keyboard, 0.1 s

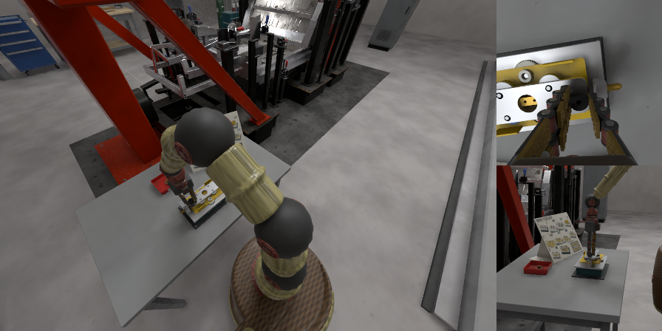R -298 793 420, 1 100 0, -78 0 -63, 25. Base. Camera 923, 0 77 64, 100 0 0

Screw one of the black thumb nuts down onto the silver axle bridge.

> e12 x8
